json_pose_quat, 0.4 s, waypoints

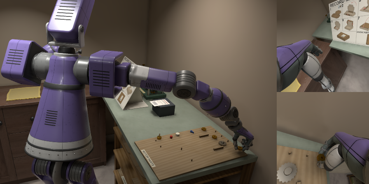R 186 -823 39, -1 0 -100, 18 -98 0, 18, tips 15 29 124, 24 63 125, 6 61 125, -10 41 58. L 496 175 245, 0 0 -100, -100 0 0, 96, tips 15 12 123, 21 -106 124, 4 -106 125, -13 -107 122. Base. Camera -842 -475 725, 90 16 -39, 20 -98 4
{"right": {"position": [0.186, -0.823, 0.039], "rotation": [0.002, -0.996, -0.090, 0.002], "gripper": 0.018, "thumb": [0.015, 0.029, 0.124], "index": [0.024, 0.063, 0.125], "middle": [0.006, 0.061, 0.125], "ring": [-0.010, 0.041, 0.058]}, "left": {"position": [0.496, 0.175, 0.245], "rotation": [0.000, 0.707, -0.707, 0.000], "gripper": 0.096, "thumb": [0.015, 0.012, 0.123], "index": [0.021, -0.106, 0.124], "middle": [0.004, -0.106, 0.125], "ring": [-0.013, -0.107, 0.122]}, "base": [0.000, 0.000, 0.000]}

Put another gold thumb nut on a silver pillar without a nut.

{"right": {"position": [0.217, -0.776, 0.089], "rotation": [0.000, -0.985, -0.174, 0.001], "gripper": 0.004, "thumb": [0.015, 0.043, 0.121], "index": [0.023, 0.056, 0.123], "middle": [0.006, 0.054, 0.122], "ring": [-0.010, 0.042, 0.056]}}
